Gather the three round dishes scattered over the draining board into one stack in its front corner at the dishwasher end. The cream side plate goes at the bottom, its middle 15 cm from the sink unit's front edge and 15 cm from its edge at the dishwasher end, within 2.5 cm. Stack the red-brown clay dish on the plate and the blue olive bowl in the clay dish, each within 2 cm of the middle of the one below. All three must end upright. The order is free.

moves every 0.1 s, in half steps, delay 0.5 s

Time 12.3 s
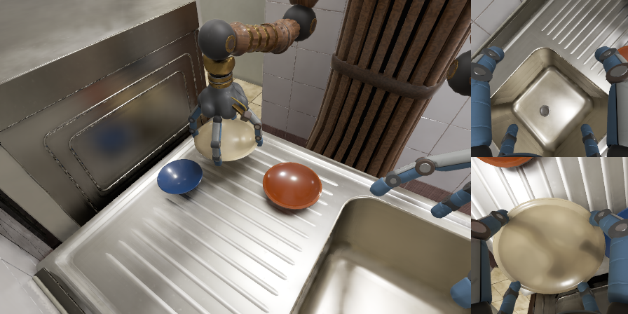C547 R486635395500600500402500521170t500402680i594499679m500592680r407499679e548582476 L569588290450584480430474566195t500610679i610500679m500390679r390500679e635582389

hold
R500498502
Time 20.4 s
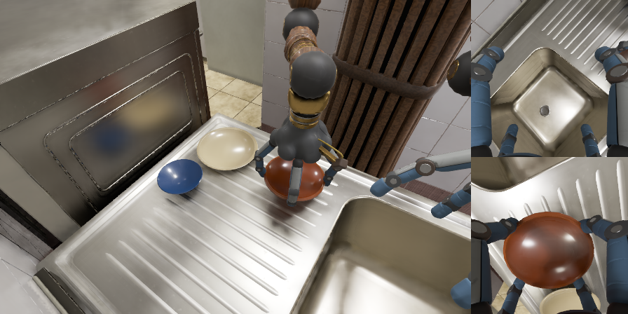C547 R531629356500600500402500522136t500419679i576499679m500575679r423499679e545579458 L569588290450584480430474566195t500610679i610500679m500390679r390500679e635582389

hold
R485488515
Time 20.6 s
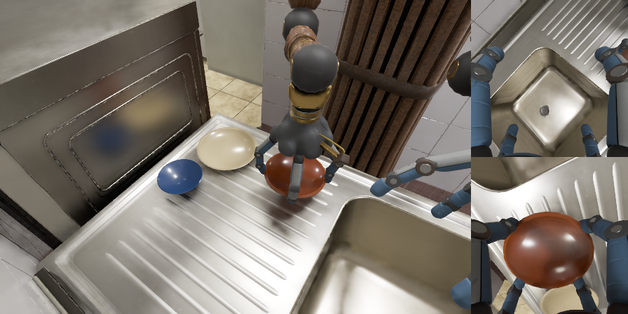C547 R531628356500600500402500522136t500419679i576499679m500575679r423499679e545579458 L569588290450584480430474566195t500610679i610500679m500390679r390500679e635582389

R470478528
R457474541
R448472550
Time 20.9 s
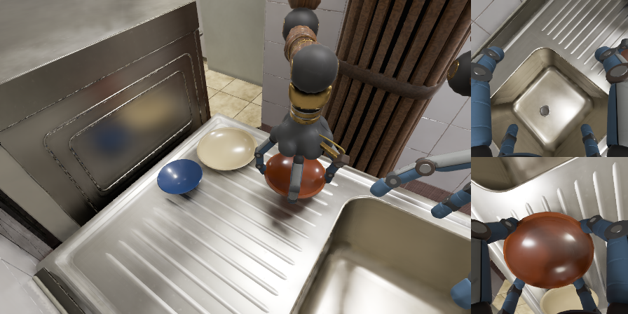C547 R531629356500600500402500522136t500419679i576499679m500575679r423499679e545579457 L569588290450584480430474566195t500610679i610500679m500390679r390500679e635582389

R438476559
R431480564
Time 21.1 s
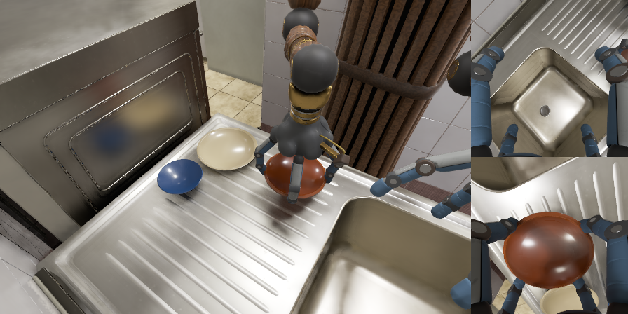C547 R530628357500600500402500522136t500419679i576499679m501575679r423499679e545579458 L569588290450584480430474566195t500610679i610500679m500390679r390500679e635582389

R429486568
R427492568
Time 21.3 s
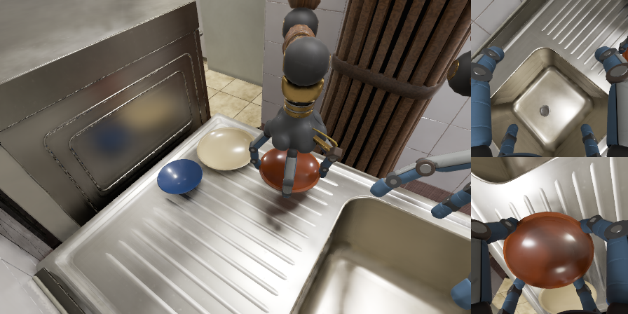C547 R525625361500600500402500522136t500419679i576499679m501575679r423499679e545579461 L569588290450584480430474566195t500610679i610500679m500390679r390500679e635582389

R425498570
R425500568
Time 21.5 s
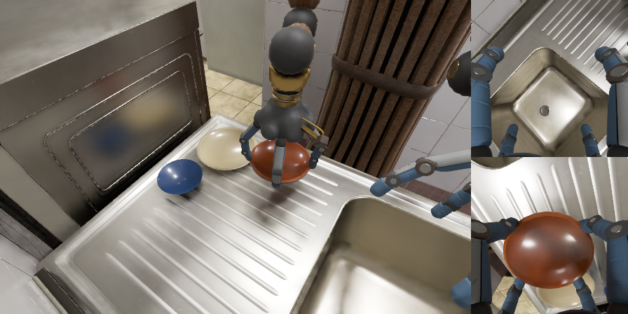C547 R518623367500600499402500522136t500419679i576499679m501575679r423499679e546580464 L569588290450584480430474566195t500610679i610500679m500390679r390500679e635582389

R429510566
R437522561
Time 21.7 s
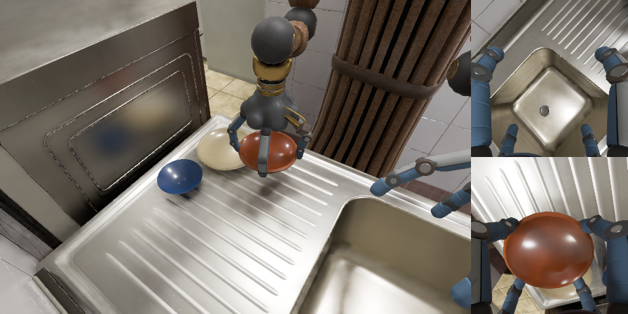C547 R510621374501600499402501522136t500419679i576499679m501575679r423499679e546581468 L569588290450584480430474566195t500610679i610500679m500390679r390500679e635582389

R451536546
R468546533
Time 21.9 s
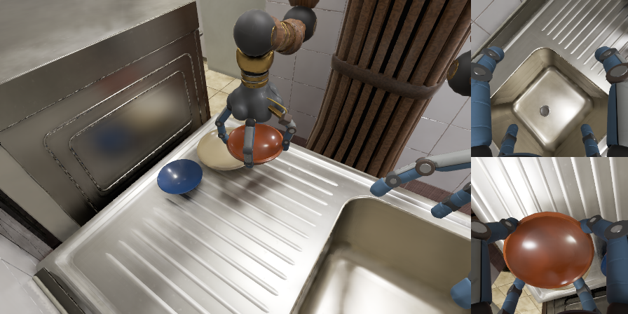C547 R502621382501600499402501522136t500419679i576499679m501575679r423499679e547581471 L569588290450584480430474566195t500610679i610500679m500390679r390500679e635582389

R485548517
R494544506i485502499m498487499r515500499
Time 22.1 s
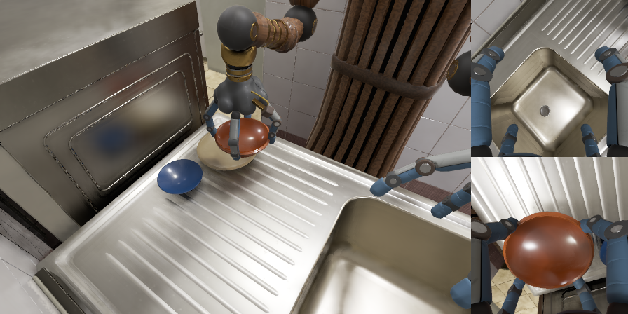C547 R494622389501600499402501522136t500419679i576499679m501575679r423499679e548581474 L569588290450584480430474566195t500610679i610500679m500390679r390500679e635582389

R500532502
R502520502
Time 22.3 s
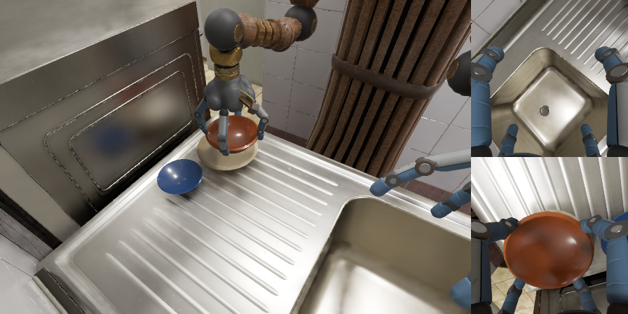C547 R488628395501600500402501522136t500419679i576499679m501575679r423499679e548581475 L569588290450584480430474566195t500610679i610500679m500390679r390500679e635582389

R502508502
hold
